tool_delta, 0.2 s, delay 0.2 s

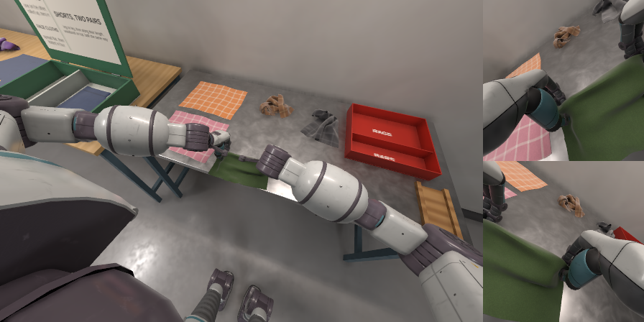R 115 651 384, -1 100 -1, 36 2 93, 0, tips 22 52 150, 29 72 153, 6 72 152. L -86 650 457, 0 100 -3, -36 -2 -93, 19, tips 21 -40 152, 30 -79 154, 6 -79 154. Base. Head 24 57. Camera 671, 0 84 54, 100 0 0

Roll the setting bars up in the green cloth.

R501500502500500500500t503522491i500482493m501493497 L500500502500500500496t501498500i500502499m500501500 E500500
